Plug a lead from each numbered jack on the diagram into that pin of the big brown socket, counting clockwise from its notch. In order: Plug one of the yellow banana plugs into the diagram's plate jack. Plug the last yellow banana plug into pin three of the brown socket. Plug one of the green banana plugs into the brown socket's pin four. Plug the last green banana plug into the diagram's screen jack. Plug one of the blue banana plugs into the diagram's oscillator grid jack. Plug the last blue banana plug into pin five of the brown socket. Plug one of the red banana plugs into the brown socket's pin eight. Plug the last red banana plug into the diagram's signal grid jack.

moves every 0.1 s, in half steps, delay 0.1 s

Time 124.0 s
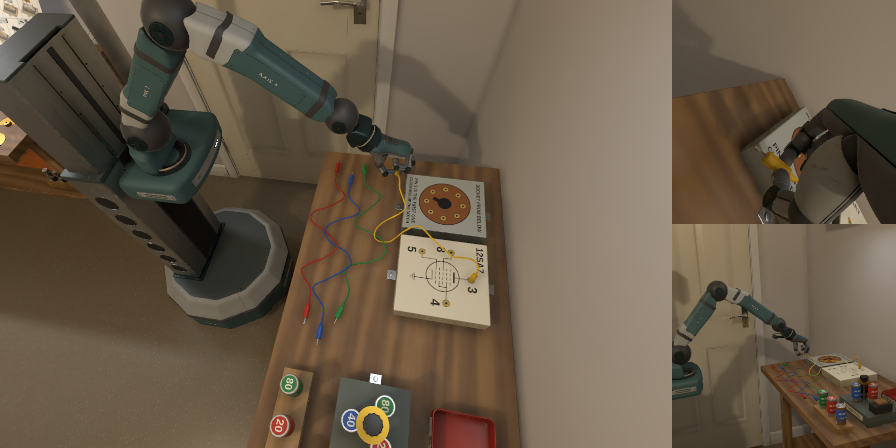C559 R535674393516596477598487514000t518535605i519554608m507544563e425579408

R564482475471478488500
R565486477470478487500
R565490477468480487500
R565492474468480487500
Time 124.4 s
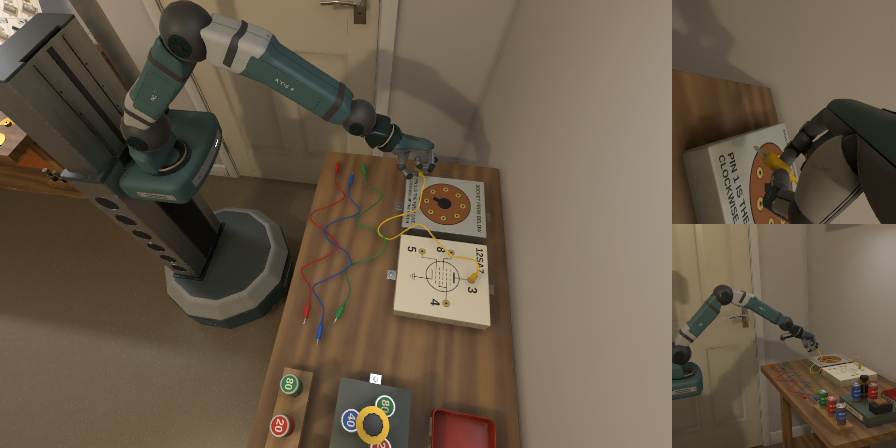C559 R550670387529587460593484533000t518535605i519554608m507544563e432585407

R565496474468482487500
R566500476468482487500
R566508476467484488500
R562514476468484490500
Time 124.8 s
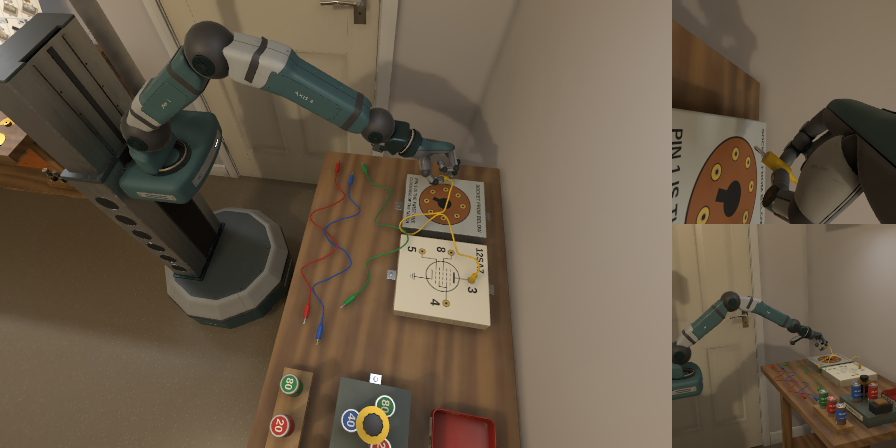C559 R564668381542573446586486549000t518535605i519554608m507544563e440594405

R547518482473488492500
R533516489482492492500
R516510496491496496500
hold
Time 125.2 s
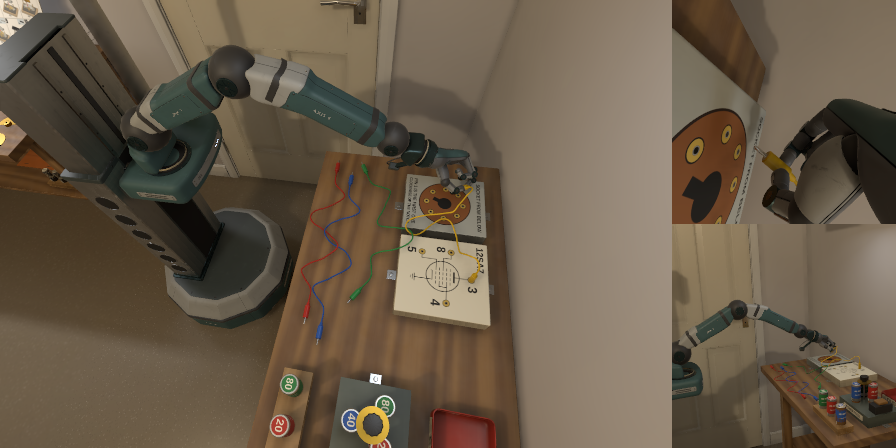C559 R575671376551559437581492558000t518535605i519554608m507544563e447604403

R500498500499500498500
hold
hold
R502510492
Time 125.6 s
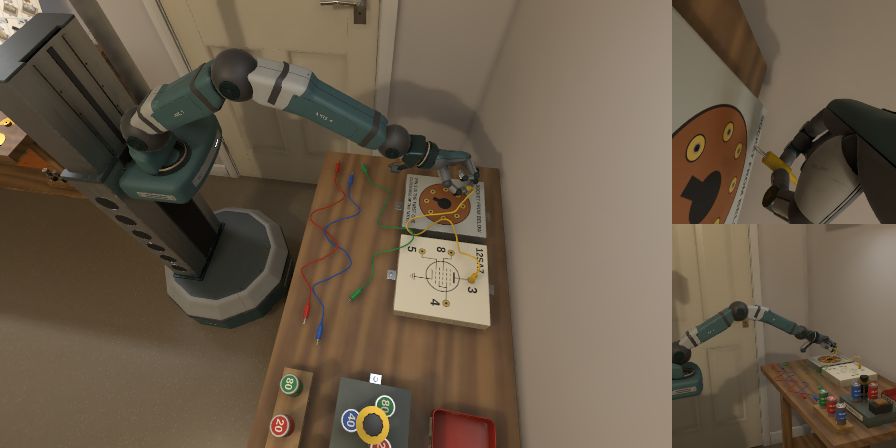C559 R576672376552557437580492559000t518535605i519554608m507544563e447605403

R503518485500502500500
R504520486
R504516495
R502508499
